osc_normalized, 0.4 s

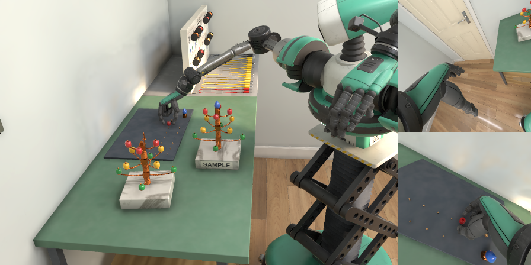R 424 -597 846, 17 20 -97, 77 -64 0, 17, tips 15 25 124, 15 69 125, 6 44 74, -10 40 66, -21 39 60. L 401 269 1187, 0 0 -100, -100 0 0, 96, tips 15 12 123, 21 -106 124, 4 -106 125, -13 -107 122, -28 -104 102. Base. Camera 996 698 1537, -43 -77 -47, -86 51 -6

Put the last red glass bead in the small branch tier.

[-0.001, 0.000, -0.010, 0.000, 0.000, 0.000, 0.82, -0.006, 0.036, 0.000, 0.003, -0.029, -0.001, 0.000, 0.000, 0.000, 0.000, 0.000, 0.000, 0.000, 0.000, 0.000, 0.000, 0.000, 0.000, 0.000, 0.000, 0.000, -1.00, 0.000, 0.000, 0.000, 0.000, 0.000, 0.000, 0.000, 0.000, 0.000, 0.000, 0.000, 0.000, 0.000, 0.000, 0.000, 0.000, 0.000, 0.000]
